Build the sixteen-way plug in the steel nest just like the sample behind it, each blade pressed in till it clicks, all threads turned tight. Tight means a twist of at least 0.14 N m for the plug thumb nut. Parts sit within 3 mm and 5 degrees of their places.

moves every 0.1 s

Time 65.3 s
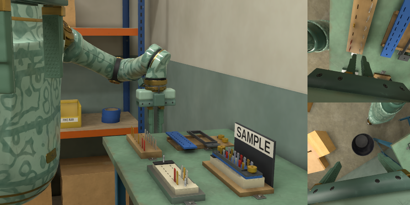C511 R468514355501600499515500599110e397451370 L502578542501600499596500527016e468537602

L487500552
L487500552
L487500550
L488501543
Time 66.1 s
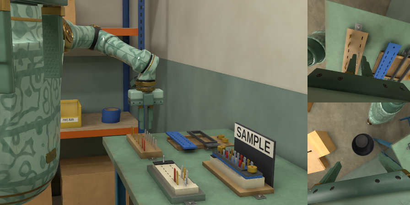C511 R468514354501600499515501599110e397451370 L495583573500600500596500527016e444508620

L499515501
L500507500
hold
hold
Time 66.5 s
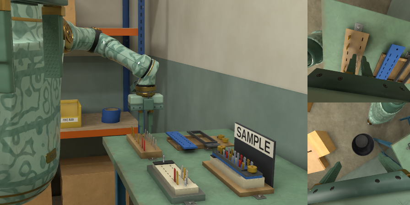C511 R468514355501600499515501599110e397451370 L494587573500600500596500527016e444510620

L499500500500500500484
hold
hold
hold
L500498500
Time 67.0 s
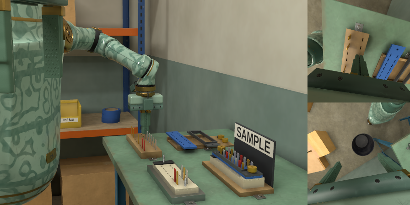C511 R468514355501600499515501599110e397451370 L494588573500600500596500527001e444510620

L500486500
L500474499
L500467497
L500467493
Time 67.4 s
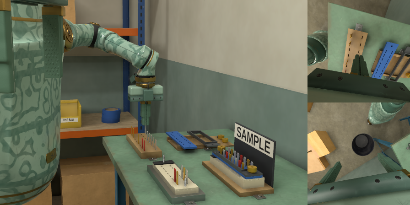C511 R468514355501600499515501599110e397451370 L494578572500600500596500527000e443505621

L503478482
L505490470
L508497458
L510499450
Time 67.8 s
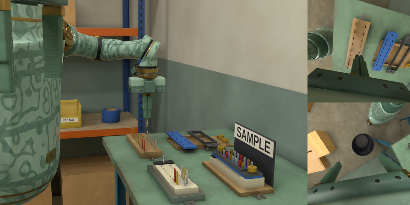C511 R468514355501600499515501599110e397451370 L496572560500600500596500527000e451522617

L511500446
L511500445
L510500446
L509500447
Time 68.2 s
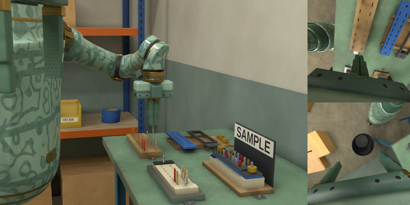C511 R468514355501600499515501599110e397451370 L501572536500600501596500527000e472535600

L509500447e538508455
L510499447e533507454
L510499447e529505453
L509500446e526503451
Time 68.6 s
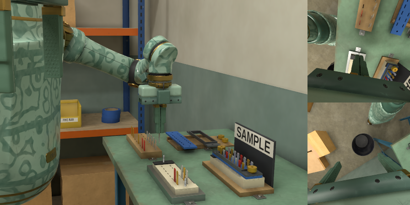C511 R468514355501600499515501599110e397451370 L506571513500600501596500527000e488537580

L509500447e521503451
L510500447e517502450
L509501449e514498453
L508503453e510496458
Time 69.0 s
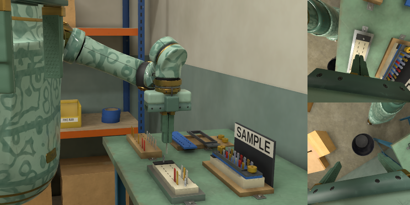C511 R468514355501600499515501599110e397451370 L510572490500600501596500527000e497536558

L507511462
L505520473
L502523486
L501519495
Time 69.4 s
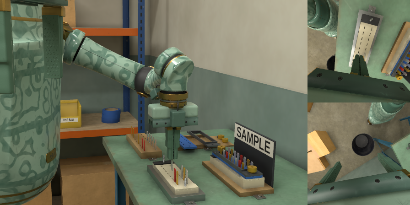C511 R468514354501600499515501599110e397451370 L512578477500600501596500527000e496540546

L500512499
hold
hold
hold
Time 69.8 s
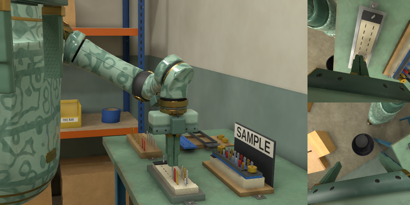C511 R468514354501600499515501599110e397451370 L512581477500600500596500527000e495543546

L500501501
hold
L500503500
L500504500
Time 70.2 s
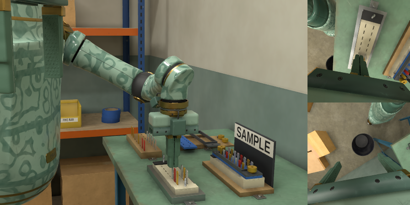C511 R468514355501600499515501599110e397451370 L512582477500600500596500527000e495544546

hold
hold
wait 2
L499504500
L499508500
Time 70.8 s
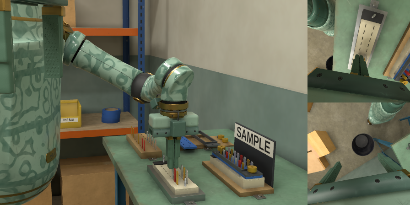C511 R468514354501600499515501599110e397451370 L512584477500600500596500527000e494545546

L500511500e493511499
L500511501e493512499
L499509501
L500508501
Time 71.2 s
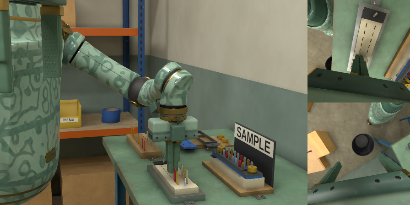C511 R467514355501600499515501599110e397451370 L512586477501600500596500527001e492547545

L500505501
L500502501500500500515
L500501501
hold
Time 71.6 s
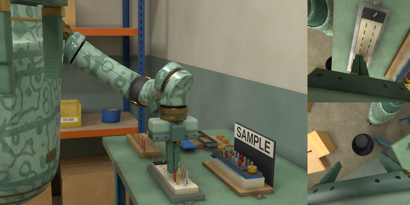C511 R468514354501600499515501599110e397451370 L512586477500600500596500527000e493547546

hold
hold
hold
L499498500
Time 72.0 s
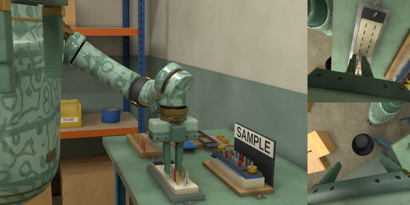C511 R468514355501600499515501599110e397451370 L512586477500600500596500527016e492547546

L499489500
L499480503
L496480512
L493485523
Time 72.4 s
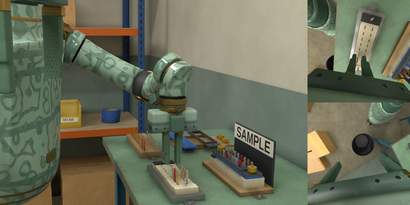C511 R468514354501600499515501599110e397451370 L512581478501600500596499527016e495542549

L490492535e498495534
L487498545e492500543
L485500549501500501500e487500548
L484500551e484498549
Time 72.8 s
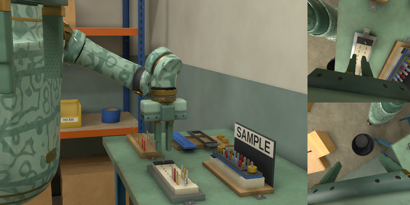C511 R468514355501600499515500599110e397451370 L506578497501600500596499527016e492541566

L485500551e480498549
L484501551e475497548
L485500551e471495547
L485500551e467493546
